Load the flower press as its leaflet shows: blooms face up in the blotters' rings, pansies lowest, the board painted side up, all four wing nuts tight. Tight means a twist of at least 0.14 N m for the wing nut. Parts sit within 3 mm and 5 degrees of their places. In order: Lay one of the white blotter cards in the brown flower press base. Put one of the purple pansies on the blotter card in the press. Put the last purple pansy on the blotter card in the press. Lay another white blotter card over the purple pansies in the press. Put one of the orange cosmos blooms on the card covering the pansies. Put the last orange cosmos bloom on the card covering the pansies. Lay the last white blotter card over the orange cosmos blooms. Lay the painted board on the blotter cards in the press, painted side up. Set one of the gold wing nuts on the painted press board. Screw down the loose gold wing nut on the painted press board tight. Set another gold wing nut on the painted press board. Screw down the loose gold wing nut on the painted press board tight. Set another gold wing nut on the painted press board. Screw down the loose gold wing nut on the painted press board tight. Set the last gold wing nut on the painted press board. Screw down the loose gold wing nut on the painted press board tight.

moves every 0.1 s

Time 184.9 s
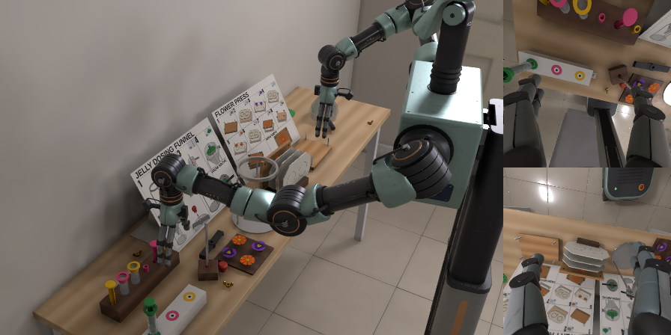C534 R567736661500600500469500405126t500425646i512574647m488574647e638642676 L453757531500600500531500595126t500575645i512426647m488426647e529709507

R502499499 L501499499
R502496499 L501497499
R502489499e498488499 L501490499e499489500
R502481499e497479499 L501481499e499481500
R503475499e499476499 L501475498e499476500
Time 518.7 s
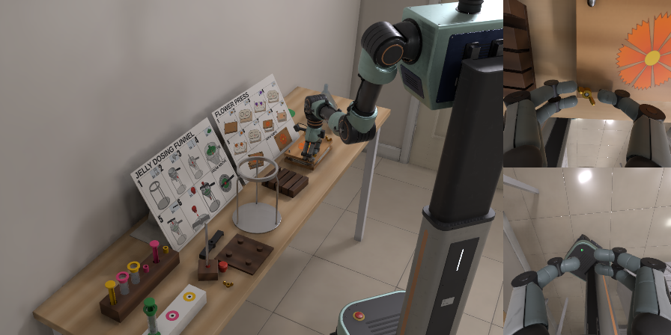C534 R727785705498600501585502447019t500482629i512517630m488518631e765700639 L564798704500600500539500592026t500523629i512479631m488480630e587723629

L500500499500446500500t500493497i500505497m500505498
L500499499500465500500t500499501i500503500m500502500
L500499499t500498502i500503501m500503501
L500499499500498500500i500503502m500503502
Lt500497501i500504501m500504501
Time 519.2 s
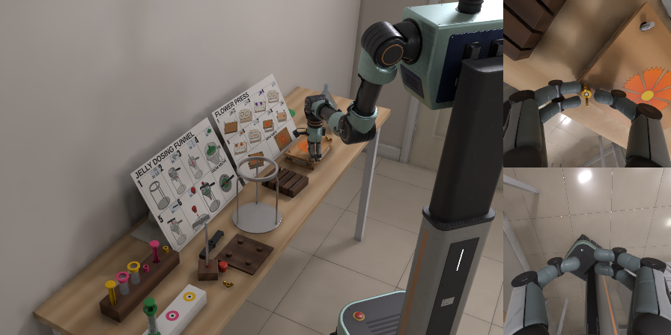C534 R727785705498600501585502447019t500482629i512517630m488518631e765700639 L564799704500600500489500599015t500517629i512485630m488485630e587723630

Lt500496500i500505500m500505500
Lt500496500i500505500m500505500
Lt500496500i500505500m500505500
Lt500496500i500505500m500505500
Lt500501500i500499500m500505500
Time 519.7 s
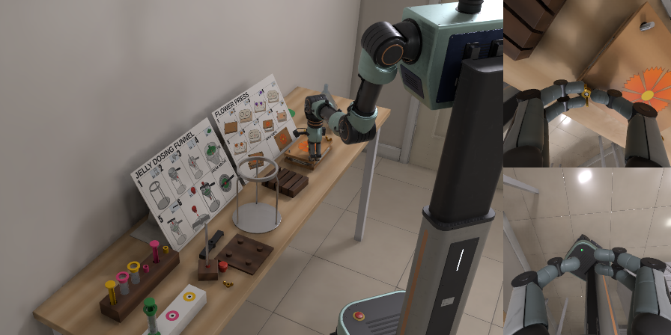C534 R727784705498600501585502447019t500482629i512517630m488518631e765700639 L564798704500600500489500599004t500513630i512490631m488492631e588723630

Lt500498498i500503498m500502499
Lt500495496i500506496m500503497
L499500500t500492495i500508496m500505496
Lt500494496i500505497m500504497
L499499499500504500500t500494497i500506497
L499499499500523500500t500493497i500507497m500505498
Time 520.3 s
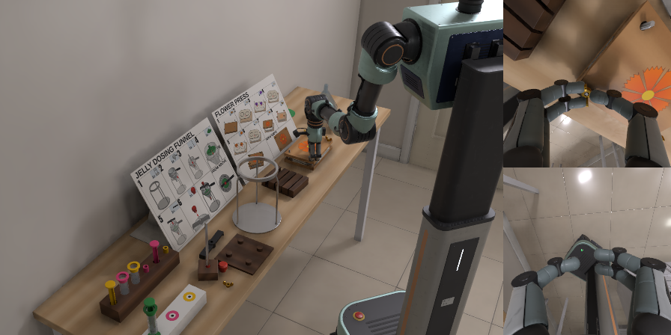C534 R727785705498600501585502447019t500482629i512517630m488518631e765700639 L564799704500600500491500600003t500512629i512490630m488493630e588723630

L499499499500545500500m500505497
L499499499500555500500t500492496i500508496m500506497
L499500499500557500500i500509495m500507496
L499500499500557500500t500491495
L500500499500557500500
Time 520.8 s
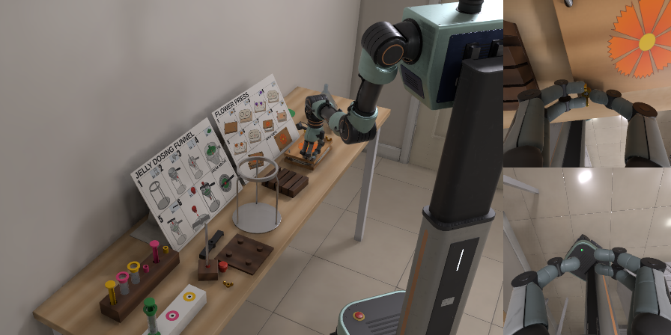C534 R727784705498600501585502447019t500482629i512517630m488518631e765700639 L564799703500600500574500567003t500512629i512490631m488493630e588723630

L500500499500559499500
L499500499500558499500
L499500499500558500500
L499500499500557500500
L499500499500558500500
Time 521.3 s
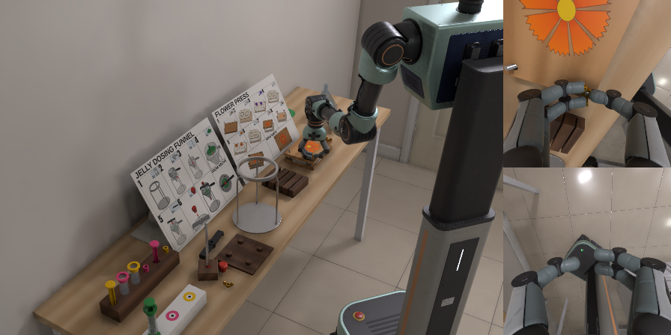C534 R727785705498600501585502447019t500482629i512517630m488518631e765700639 L564799703500600499595500469003t500512629i512490631m488493630e588723630

L499500499500559500500
L499500499501558500500
L499500499500558500500
L499500499500558500500
L499500499500558500500
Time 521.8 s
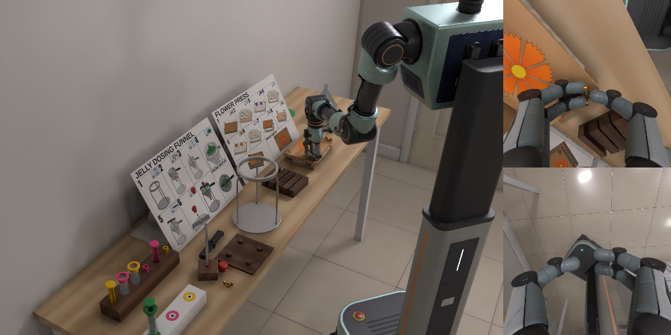C534 R727784705498600501585502447019t500482629i512517630m488518631e765700639 L564799703500600500519500402003t500512629i512490631m488493630e588723629

L499500499500558500500
L499500499500558500500
L499500499500558500500
L499500499500558499500
L499500499500558499500
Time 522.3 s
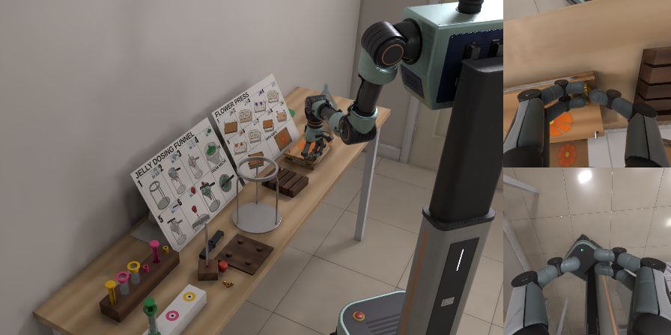C534 R727785705498600501585502447019t500482629i512517630m488518631e765700639 L564799703500600500424500435003t500512629i512490631m488493630e588723629

L499500499500557500500
L499500500500558500500
L499500500500559500500
L499500499500558500500
L500500499501558500500
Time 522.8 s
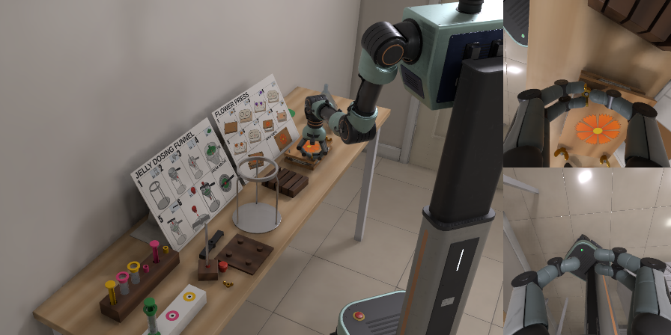C534 R727785705498600501585502447019t500482629i512517630m488518631e765700639 L564799703499600500406500533003t500512629i512490631m488493630e588723630

L500500499500558499500
L500500499500553499500t500494496i500507496m500505497
L499500499500535500500t500498499i500503499m500502499
Lt500501500i500499500m500499500
L499499499500502500500t500502500i500498500m500498500
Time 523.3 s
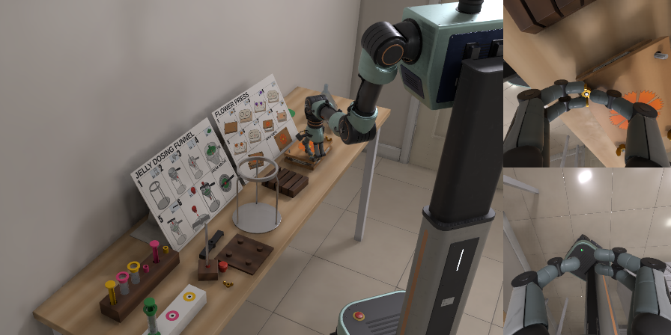C534 R727785705498600501585502447019t500482629i512517630m488518631e765700639 L564799704500600500452500588004t500512629i512490631m488493630e588723629

Lt500503500i500497500m500496500
Lt500504500i500496500m500496500
Lm500496500
Lt500501500
Lm500497500
hold
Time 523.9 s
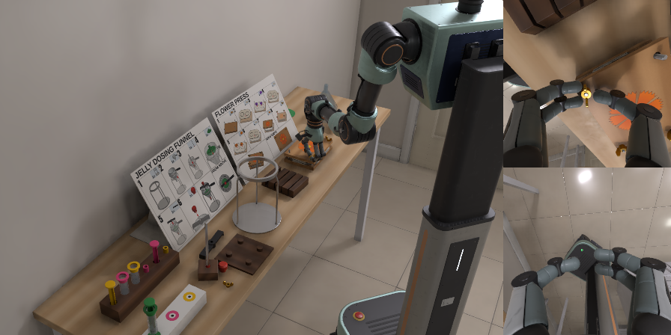C534 R727784705498600501585502447019t500482629i512517630m488518631e765700639 L564799704500600500452500588013t500516629i512485631m488487630e587723629

Lm500498500
hold
L500500499
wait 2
L499499499500477500500t500504500i500496499m500496500
L499499499500454500500t500511501i500489500m500489500
